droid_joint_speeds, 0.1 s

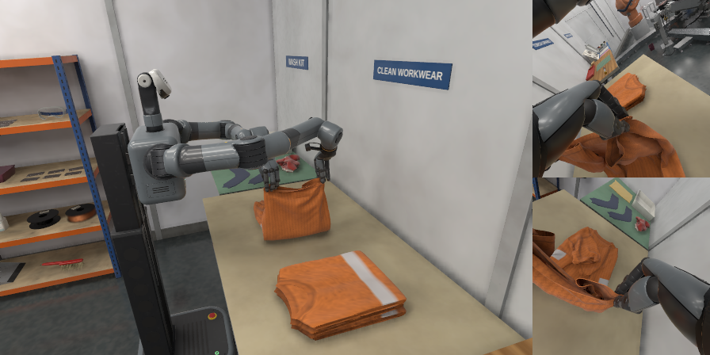R joints 87 51 -76 71 118 -70 -48, 666 -132 269, -1 -15 -99, 14 98 -15, 0, tips 16 38 124, 24 51 125, 6 51 126, -13 48 121. L joints 70 43 -63 120 81 -53 3, 444 -124 263, 1 -12 -99, -7 99 -12, 1, tips 16 -34 124, 24 -50 125, 6 -53 126, -13 -47 121. Torso joints 693. Base. Camera 181 -1274 791, 20 90 -38, 97 -24 -6

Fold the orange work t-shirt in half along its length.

[0.10, -0.11, 0.04, -0.06, -0.04, -0.09, 0.11, 1.00, 0.000, 0.000, 0.000, 0.000, 0.000, 0.000, 0.000, 0.000, 0.000, 0.000, 0.000, 0.000, -0.04, 0.21, 0.18, 0.12, 0.22, -0.05, -0.12, 1.00, 0.000, 0.000, 0.000, 0.000, 0.000, 0.000, 0.000, 0.000, 0.000, 0.000, 0.000, 0.000, 0.000, 0.000, 0.000, 0.00]
